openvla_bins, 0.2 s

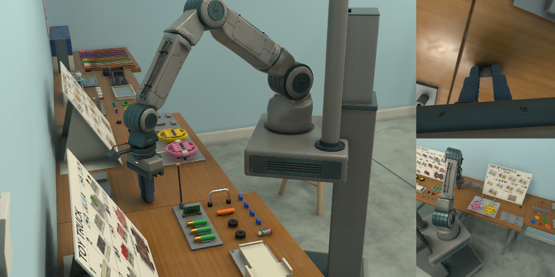R -165 156 1400, 3 93 36, -64 -26 72, 17. Base. Camera 674, -3 -93 -37

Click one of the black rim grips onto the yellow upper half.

128 126 128 128 128 128 28 128 128 128
